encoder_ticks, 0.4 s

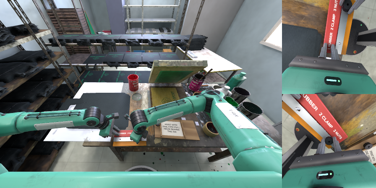R joints 72 17 -99 123 68 -88 47, 348 8 38, 0 0 -100, 86 -50 0, 27. L joints 69 59 -98 132 70 -55 -15, 382 147 36, 1 -42 -91, -100 -1 0, 14. Torso joints 614. Base. Head 0 45. Camera 134 0 624, 71 0 -71, 0 -100 0
2866,2244,926,3445,2820,1045,2588,27,2828,2717,936,3552,2844,1426,1874,14,614,0,0,2048,2047,2559

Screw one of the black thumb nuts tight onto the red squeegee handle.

2789,2248,996,3444,2780,969,3138,0,2819,2711,929,3542,2832,1430,1877,14,614,0,0,2048,2047,2559
